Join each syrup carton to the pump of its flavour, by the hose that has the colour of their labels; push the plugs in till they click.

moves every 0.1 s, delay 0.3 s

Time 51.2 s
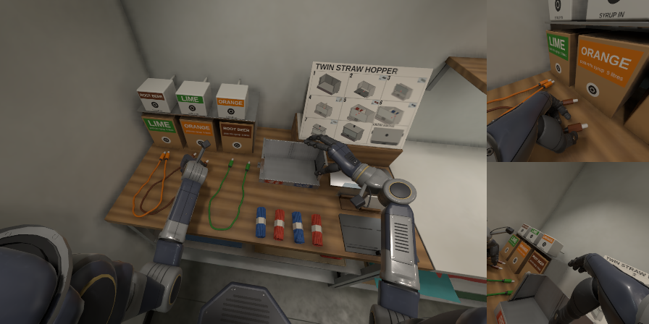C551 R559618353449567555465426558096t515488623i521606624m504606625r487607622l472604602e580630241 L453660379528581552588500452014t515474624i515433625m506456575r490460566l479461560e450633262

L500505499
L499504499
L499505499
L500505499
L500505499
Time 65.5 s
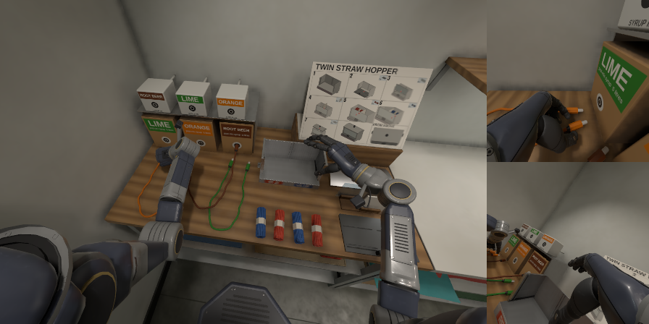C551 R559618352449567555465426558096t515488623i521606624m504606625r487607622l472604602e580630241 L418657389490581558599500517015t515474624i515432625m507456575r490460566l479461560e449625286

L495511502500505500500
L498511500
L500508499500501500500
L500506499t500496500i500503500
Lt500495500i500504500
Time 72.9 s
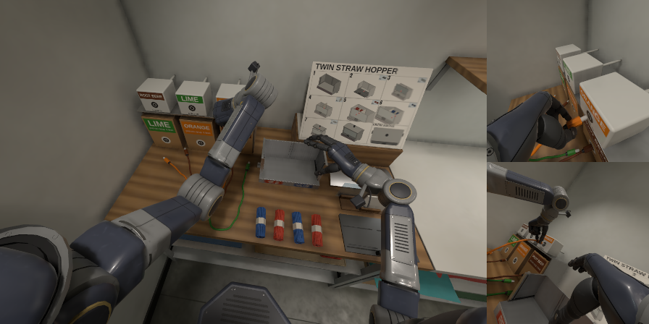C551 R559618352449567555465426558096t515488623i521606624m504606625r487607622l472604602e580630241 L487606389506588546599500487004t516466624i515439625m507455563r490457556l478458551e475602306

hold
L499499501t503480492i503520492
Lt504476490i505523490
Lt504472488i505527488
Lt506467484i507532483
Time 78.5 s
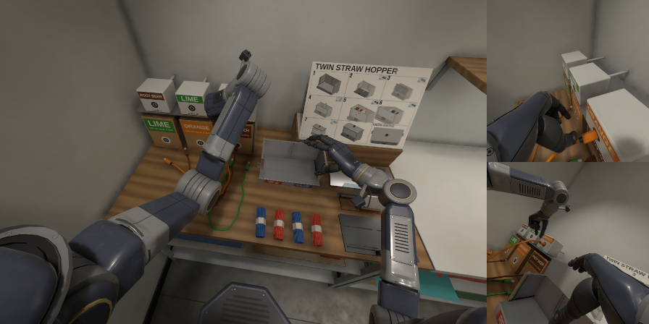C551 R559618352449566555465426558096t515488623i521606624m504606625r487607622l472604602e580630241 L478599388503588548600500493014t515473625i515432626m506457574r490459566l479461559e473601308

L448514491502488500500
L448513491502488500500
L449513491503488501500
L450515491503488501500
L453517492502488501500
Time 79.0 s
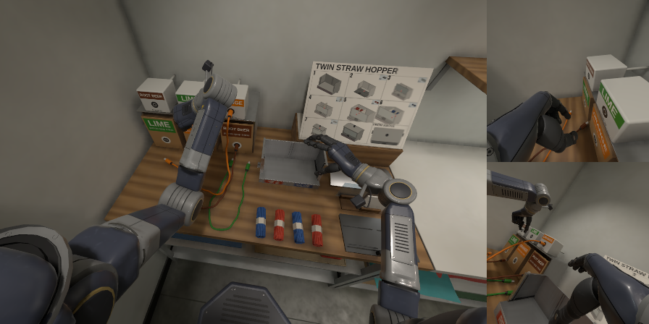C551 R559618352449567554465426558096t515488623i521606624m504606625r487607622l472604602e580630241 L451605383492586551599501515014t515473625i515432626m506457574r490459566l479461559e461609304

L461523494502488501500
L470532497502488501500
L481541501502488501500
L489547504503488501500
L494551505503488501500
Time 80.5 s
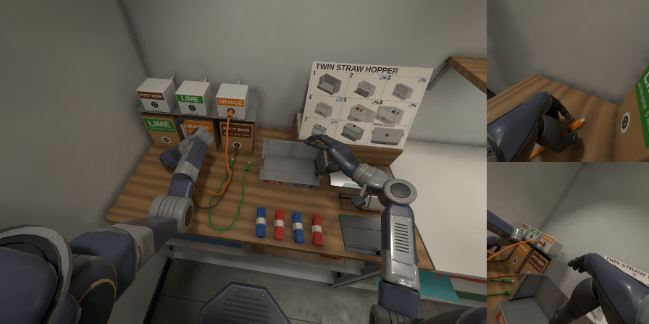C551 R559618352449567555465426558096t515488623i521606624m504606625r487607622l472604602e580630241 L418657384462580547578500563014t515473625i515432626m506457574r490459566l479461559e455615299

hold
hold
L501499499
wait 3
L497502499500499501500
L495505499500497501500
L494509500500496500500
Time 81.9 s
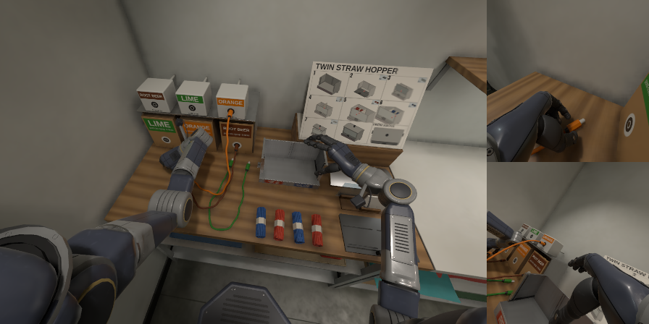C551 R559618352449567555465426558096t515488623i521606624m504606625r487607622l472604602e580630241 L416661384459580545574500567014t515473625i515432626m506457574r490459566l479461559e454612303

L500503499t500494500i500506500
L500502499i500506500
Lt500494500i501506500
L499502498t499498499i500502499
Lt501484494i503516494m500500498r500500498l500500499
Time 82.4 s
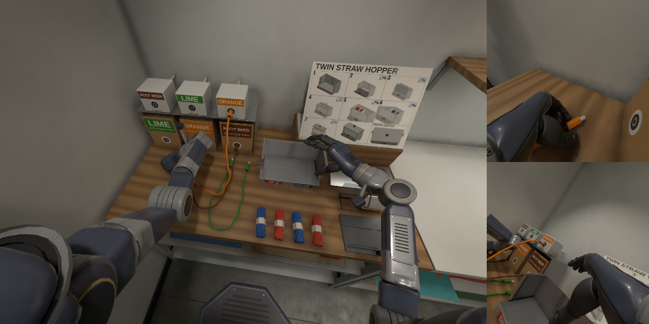C551 R559618352449567555465426558096t515488623i521606624m504606625r487607622l472604602e580630241 L415665384459580545574500568009t515470625i515436626m506457574r490459566l479461559e454610304

Lt503469486i506530485m500500497r500500497l500500497
Lt504460479i508537479
Li508537479m500500497r500500497l501500497
Lm500500497r500500497
L499498498m500500497l501499498
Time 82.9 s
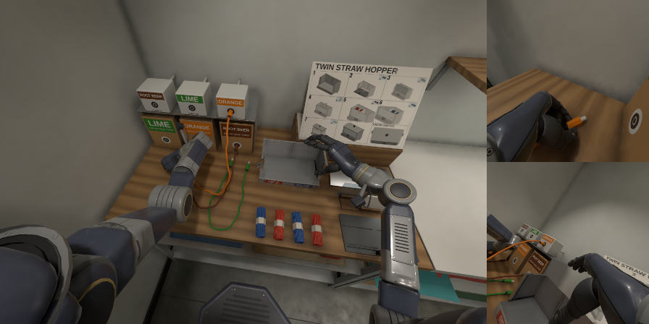C551 R559618352449566555465426558096t515488623i521606624m504606625r487607622l472604602e580630241 L415665384459579545574500567004t517467624i516440625m506456573r490459565l479461558e454610305

L499495498m500500497r500500497l500499498
L500490498500501499500t503466483i507535481m500500497l500500498
L503485498500502499500t502474489i506529487m500500497r500499497l500500498
L506482497500505500500t501481493i504521491m500500497r500499497l500499498
L510480496500508500500t500484495i503519493m500500497l500499498
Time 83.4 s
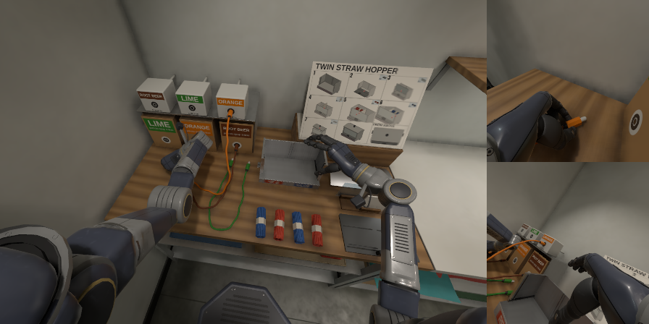C551 R559618352449567554465426558096t515488623i521606624m504606625r487607622l472604602e580630241 L415664384459580544574501567002t516465623i516439625m507456568r490460561l479460554e454610304

L514482493499512500500t501482494i504521492m500500497r500499498
L517484493499515500500t501483494i503519493m500499498l500499499
L519487492499517500500t502480493i504520492r500499499
L521490494499519500500t502481493i502519492r500499499
L522494497499519500500t502482494i502518493
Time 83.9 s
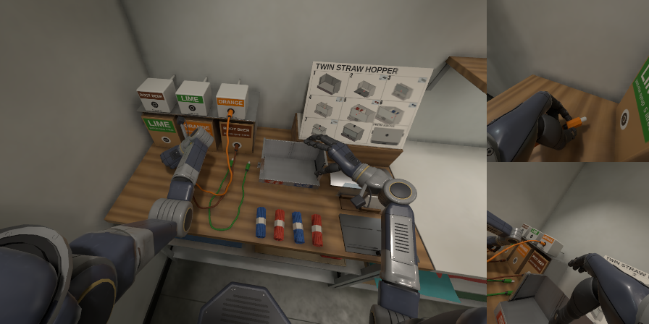C551 R559618352449567554465426558096t515488623i521606624m504606625r487607622l472604602e580630241 L420656383466581548582500558004t515467624i516440625m507456564r490459557l478459551e455617296

L522496499499519500500
L522499503499519500500
L522502506499519500500
L521503508499518499500
L519504509499517499500
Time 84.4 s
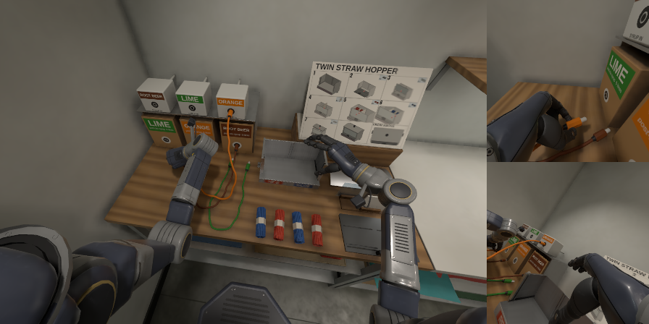C551 R559618352449567555465426558096t515488623i521606624m504606625r487607622l472604602e580630241 L433651381484582555596501526004t515467624i516440625m507455563r490457556l478458551e454625285

L516503510499514500500
L513503510499510500500
L509501509500507499500
L505500507500504499500e496497505
L502499505500502500500
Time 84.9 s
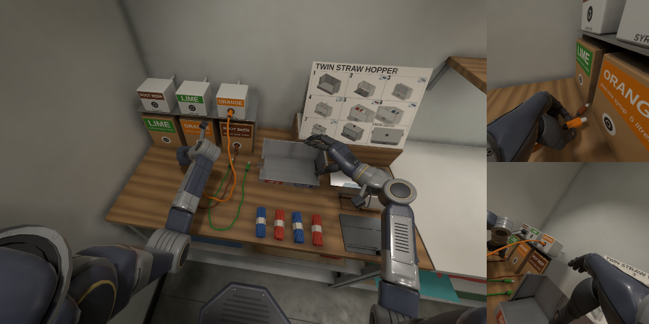C551 R559618353449567555465426558096t515488623i521606624m504606625r487607622l472604602e580630241 L444653386502583555600501495004t515467624i516440625m507455563r490457556l478458551e454627281

L500499503
hold
hold
hold
L501499502
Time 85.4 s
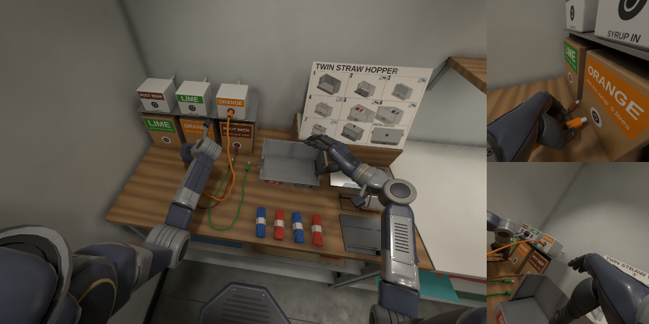C551 R559618352449567555465426558096t515488623i521606624m504606625r487607622l472604602e580630241 L447654390507584555599500487004t515467624i516440625m507455563r490457556l478458551e453626283

L502498506
L503496508
L503496508
L502498506
L501499504
L500499503
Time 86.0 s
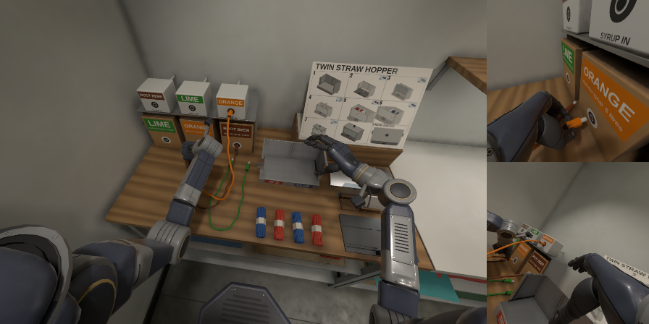C551 R559618352449567555465426558096t515488623i521606624m504606625r487607622l472604602e580630241 L448653393507584555599500487004t515467624i516440625m507455563r490457556l478458551e453625286

L500499504
L500499504
L501499503
L500499502
Lt505478492i504522491
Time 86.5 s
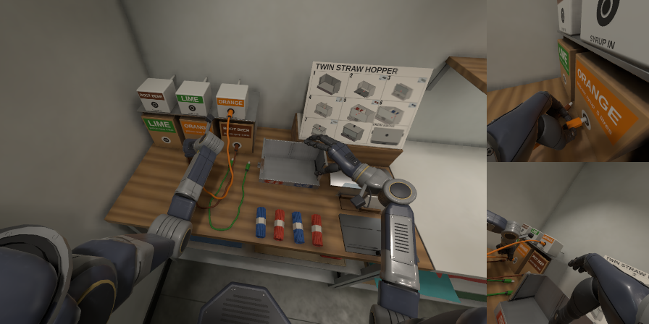C551 R559618352449567555465426558096t515488623i521606624m504606625r487607622l472604602e580630241 L449653396507584554599500487004t515467624i516440625m507455563r490457556l478458551e454623289

L500499501t505474489i505525488
Lt506470487i506529486
Lt506467484i506532483
Lt507464481i508535480
L500500501t507462480i508536479
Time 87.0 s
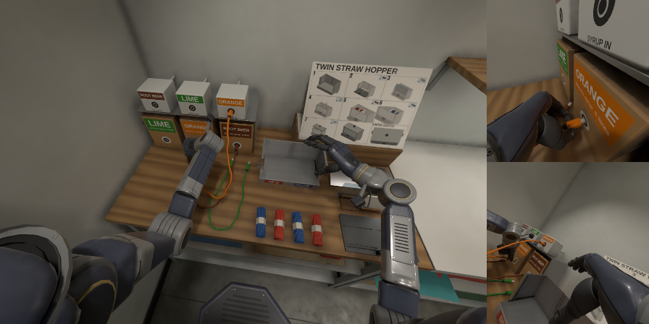C551 R559618353449566555465426558096t515488623i521606624m504606625r487607622l472604602e580630241 L449653397507584554599500488004t515467624i516440625m507455563r490457556l478458551e454622290

L500501502i508537479
L500501502
L501501503
L502500505
L502499506
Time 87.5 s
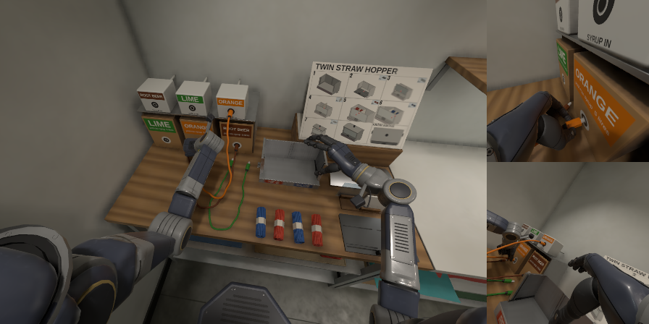C551 R559618353449567555465426558096t515488623i521606624m504606625r487607622l472604602e580630241 L449653397507584554599500488003t515466624i516440625m507455563r490457556l478458551e454622290

L503498506
L504498507
L505498508
L505498510
L505497510t509464481
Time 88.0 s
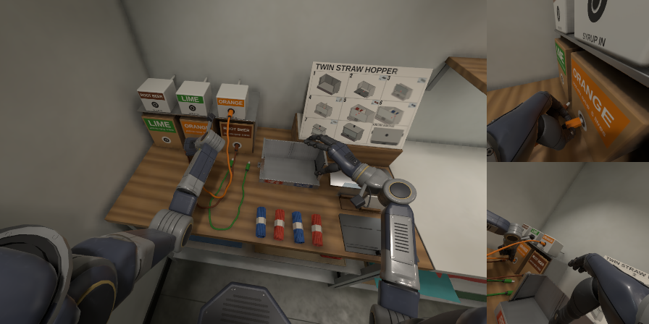C551 R559618353449566555465426558096t515488623i521606624m504606625r487607622l472604602e580630242 L449653399506584554599500488003t514465623i516439625m507455563r490457556l478458551e455621292

hold
hold
hold
L502498501
L500498497
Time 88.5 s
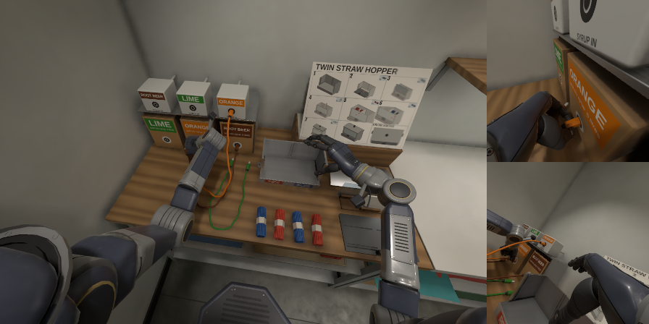C551 R559618353449567555465426558096t515488623i521606624m504606625r487607622l472604602e581630242 L450654401506584554599500489002t513464623i515439625m507455563r490457556l478458551e455620294

L500498496
L501498496
L501498498
L501498499t506472488i506530486
L501498500t502490497i502511497
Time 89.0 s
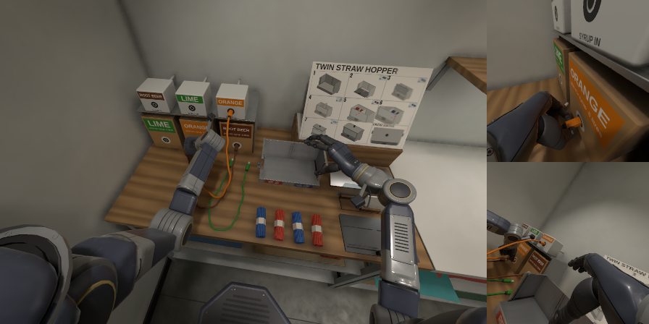C551 R559618352449567554465426558096t515488623i521606624m504606625r487607622l472604602e581630241 L449654399507584554599500488003t515465623i515439625m507455563r490457556l478458551e455621291

Lt500501500i500499500
Lt500502500i500498500
Lt500503500i499497500
Lt500504500i500497500
Lt500506500i500496499m500501505r500500503l500502504
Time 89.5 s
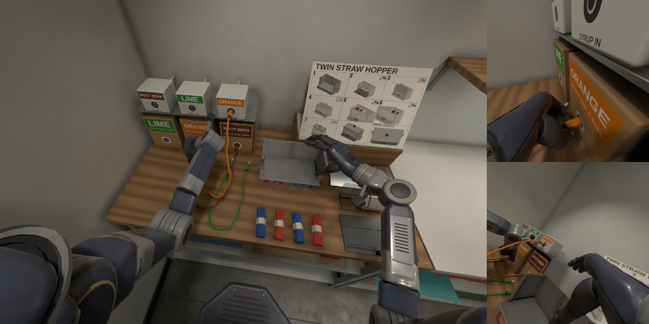C551 R559618352449567555465426558096t515488623i521606624m504606625r487607622l472604602e580630241 L449653400507584555599500487006t515466624i515437626m507455563r490457556l478458551e455621292

Lm500501504r500501504l500501503
Lt500503501i500499500m500501508r500502507l501502506
Lm500500506r500501504
Lm499500506r500499504l500500503
Li500501500m499500502r500500502l500500502
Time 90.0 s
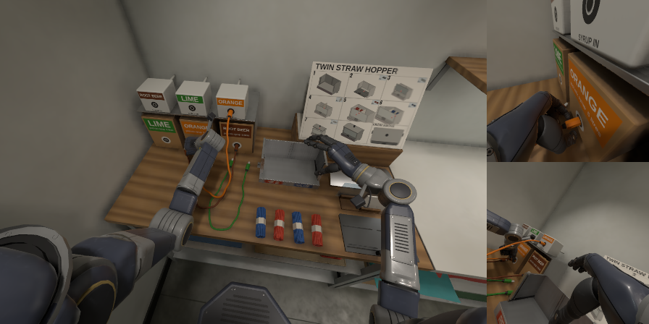C551 R559618352449567555465426558096t515488623i521606624m504606625r487607622l472604602e580630241 L450653400507584555599500487014t515473624i515432625m507456567r490458559l478460554e455621292

Lm500500502r500500502l500500502
hold
Lr500501501
L500499498r500501501
L499495496
L498489493r500500501
L498479489
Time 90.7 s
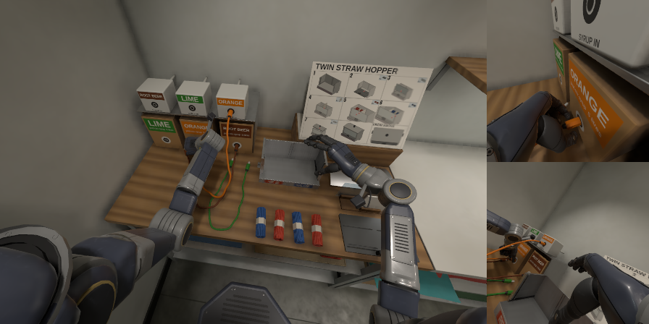C551 R559618352449567555465426558096t515488623i521606624m504606625r487607622l472604602e580630241 L449653400507584555599500487014t515473625i515432626m507457574r490459565l478461559e454621292

L499469485
L503460482
L507455481
L511452482
L513450484
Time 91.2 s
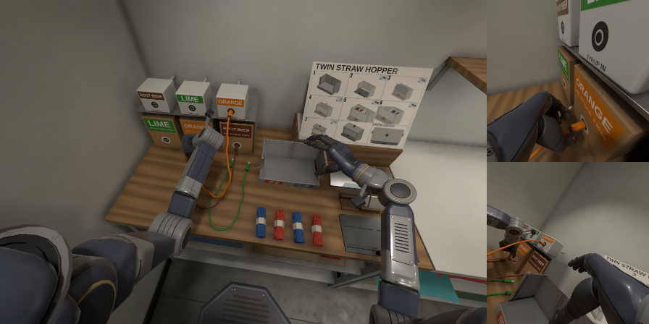C551 R559618352449567554465426558096t515488623i521606624m504606625r487607622l472604602e580630241 L449645395507583555599500487014t515473625i515432626m507457574r490460566l478461559e454622289

L515450484
L515450484
L515451484
L516452484e508482520
L521459485
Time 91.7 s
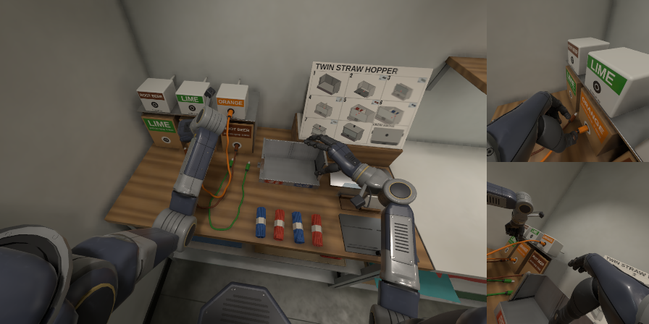C551 R559618352449567555465426558096t515488623i521606624m504606625r487607622l472604602e580630241 L455619386507583555599500487014t515473625i515432626m507457574r490459566l478461559e457620292

L526468486e520484512
L535481487e533490502
L543492487e541494492
L548500487e544495485
L550504488e543495481
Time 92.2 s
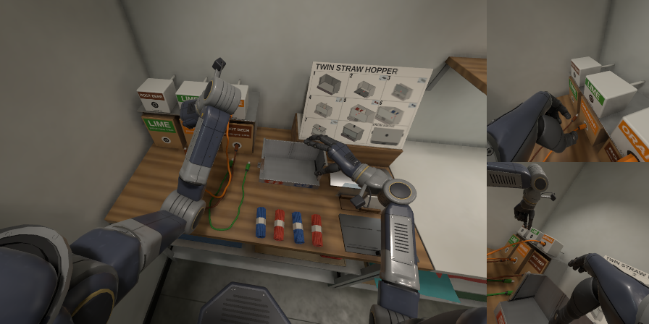C551 R559618352449567555465426558096t515488623i521606624m504606625r487607622l472604602e580630241 L466596378507583555599500487014t515473625i515432626m507457574r490459566l478461559e464612301

L548509489e540495478
L543513490e535496476
L534522491501501500500e522502476
L523531493e507509480
L511541495501501499500
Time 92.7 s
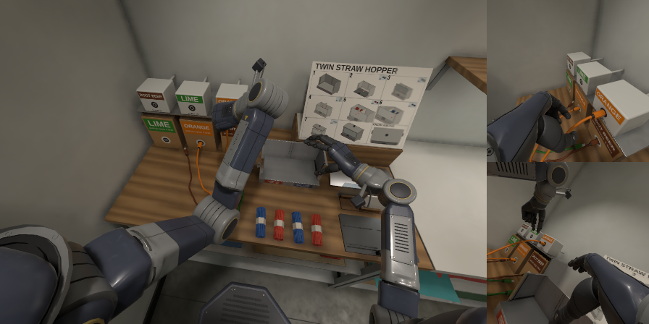C551 R559618352449567555465426558096t515488623i521606624m504606625r487607622l472604602e580630241 L492596372507584555599500487014t515473625i515432626m507457574r490459566l478461559e486609293

L504549496501501499500
L501552497501502499500
L500552499501502500500
L500552501502502500500
L500551504
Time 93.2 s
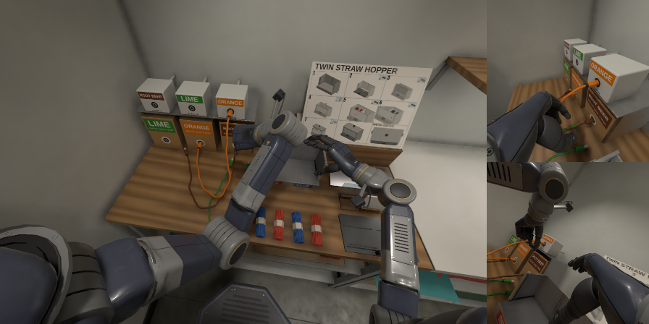C551 R559618353449567555465426558096t515488623i521606624m504606625r487607622l472604602e580630241 L503616370508583556599500486014t515473625i515432626m507457574r490459566l478461559e489615282

L498547508501501499500
L495543510501501499500
L490535510
L484527508500501500500
L480517506
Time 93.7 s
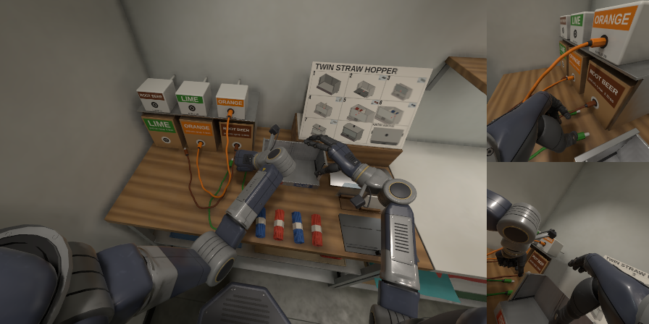C551 R559618353449566555465426558096t515488623i521606624m504606625r487607622l472604602e580630241 L504644372509581558599501483014t515473625i515432626m507457574r490459566l478461559e482622276

L478511505
L478506505
L478503505
L480502504
L482501503
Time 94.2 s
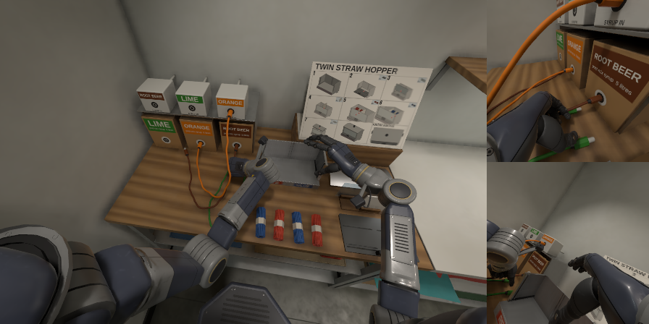C551 R559618352449566555465426558096t515488623i521606624m504606625r487607622l472604602e580630241 L496657376510581558598500482014t515473625i515432625m507457574r490459566l478461559e477625275

L487501501
L491500501i499496501
Li498495501
Li498494501
Li498493501
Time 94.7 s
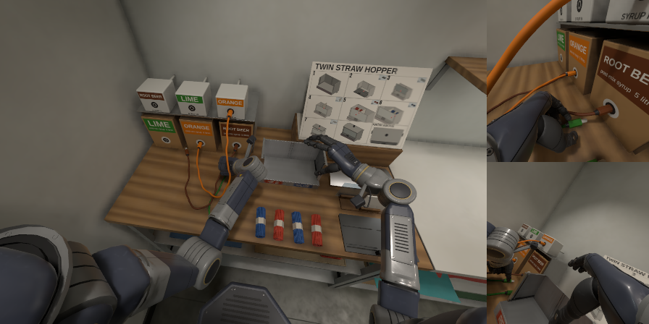C551 R559618353449566555465426558096t515488623i521606624m504606625r487607622l472604602e580630241 L487659379510581558598500482012t515473625i516436625m507457574r490459566l478461559e473626274

hold
L498500499i499493501
L497502501i499493501
L495503503i499493501
L493506505i499492501
L492508506
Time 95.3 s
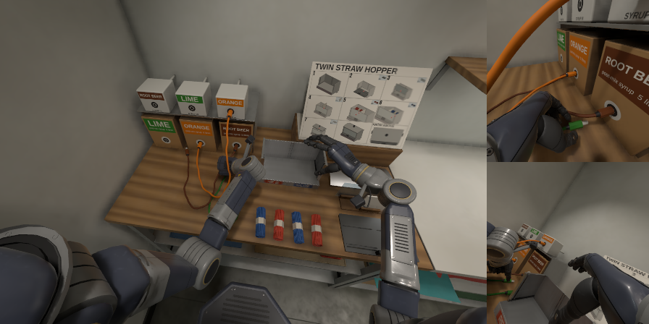C551 R559618353449566555465426558096t515488623i521606624m504606625r487607622l472604602e580630241 L486659379510581558598500482013t515473625i515435625m507457574r490459566l478461559e473626274

L493510504
L496510501
L498509500
L498506500
L498505500500500499500
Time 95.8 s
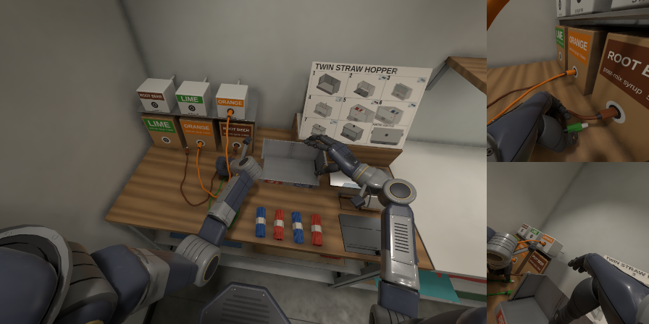C551 R559618353449566555465426558096t515488623i521606624m504606625r487607622l472604602e580630241 L484663382510581558598500482014t515473625i515433626m507456574r490459566l478461559e472626276

L498504499t500495500i499501500
Lt500494500i500505500
L497503499t500494500i500505500
L498503500t499494499i500504500
Lt499494499i501504500
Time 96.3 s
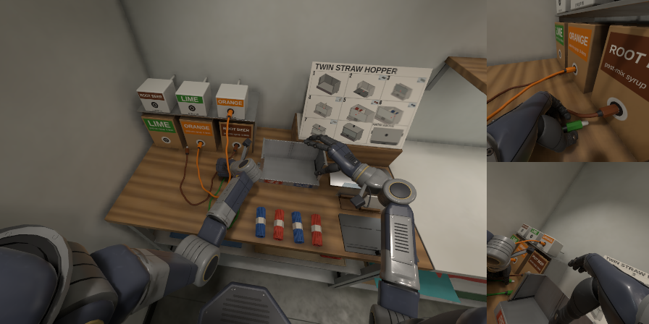C551 R559618353449566555465426558096t515488623i521606624m504606625r487607622l472604602e580630241 L484665382511581558598500482012t516472625i515435625m507457574r490459566l478461559e472626276

Lt499490497i501507498
Lt501475491i504522491m500500498r500500497l501500498
Lt503461481i507535481m500500497
Lt504459478i508538478m500500497l501500497
Li508537478m500500497r500500497
